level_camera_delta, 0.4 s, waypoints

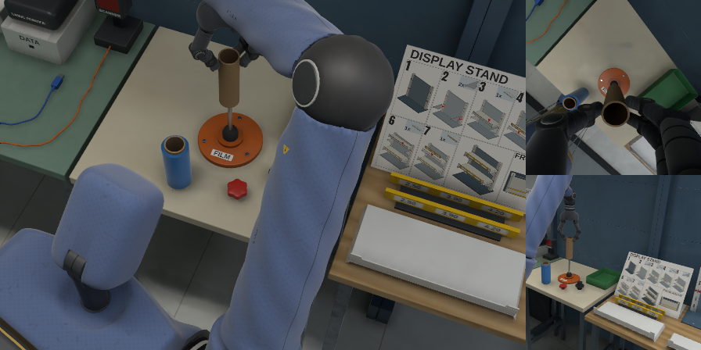R -43 1156 1014, 0 100 1, 91 0 41, 34, tips 0 -27 176, 15 28 178, -15 30 178. Camera 1445, 2 84 54, 100 -2 0

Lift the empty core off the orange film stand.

R538447534499505501485t500511496i500493498m500489497
